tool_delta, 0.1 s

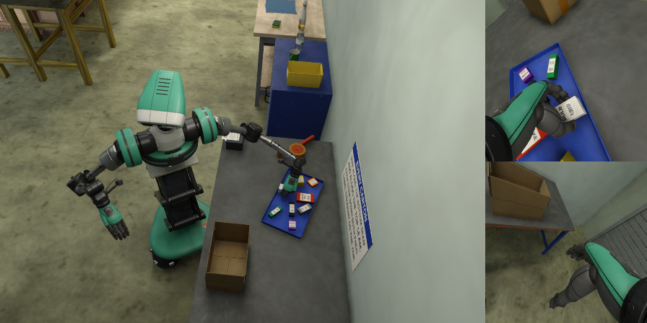R -515 1378 776, 0 100 0, 65 0 -76, 96, tips 15 -10 123, 21 104 124, 4 104 126, -12 105 122, -28 103 103. L 299 1629 1181, -6 95 31, 34 -28 90, 37, tips 15 -20 124, 24 -72 125, 6 -73 125, -10 -40 64, -21 -39 58. Base. Camera 2457, 2 76 65, 100 -3 0

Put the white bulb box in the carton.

R500500500500500500499t500500500i500501500r500500500l500500500 L511496466500500500484t501488498i499508499m500508498r500500497l501499497 B500500500
